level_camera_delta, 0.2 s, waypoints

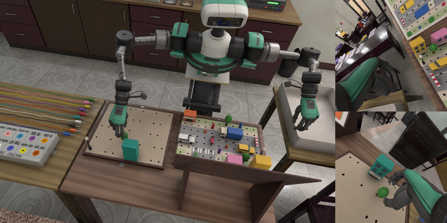R -172 868 671, -1 100 0, -17 0 -98, 47, tips 15 16 124, 24 77 126, 6 78 125, -10 41 66, -22 39 60. L 643 766 659, 0 100 0, 1 0 100, 25, tips 15 -27 124, 24 -67 125, 7 -67 125, -10 -40 66, -22 -39 60. Base. Camera 1790, 4 73 68, 100 -5 0

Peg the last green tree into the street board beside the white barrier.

R501502500500500500501t500500500i500501500m500500500r500500500l501501500 L500500500500500500501t500500500i500500500m500500500r500500500l500500500 B500500500
